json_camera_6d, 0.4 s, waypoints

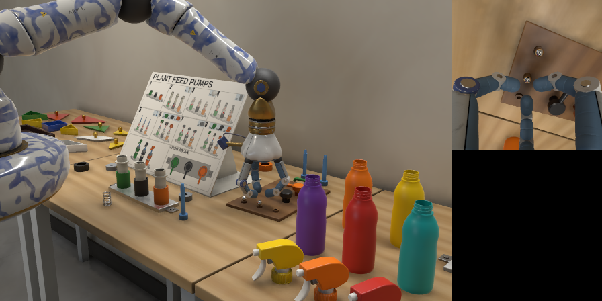R 78 102 1116, -1 96 28, 76 -18 63, 21, tips 0 -19 132, 16 9 133, -16 9 133. Base. Camera 435, -1 -96 -27
{"arm": {"position": [0.078, 0.102, 1.116], "rotation": [-0.650, -0.213, 0.729, 0.760, -0.176, 0.626], "gripper": 0.021, "thumb": [0.000, -0.019, 0.132], "index": [0.016, 0.009, 0.133], "middle": [-0.016, 0.009, 0.133]}, "base": [0.000, 0.000, 0.000]}

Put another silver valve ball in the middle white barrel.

{"arm": {"position": [0.078, 0.127, 1.125], "rotation": [-0.650, -0.211, 0.730, 0.760, -0.182, 0.624], "gripper": 0.021, "thumb": [0.000, -0.018, 0.132], "index": [0.016, 0.009, 0.133], "middle": [-0.016, 0.009, 0.133]}, "base": [0.000, 0.000, 0.000]}
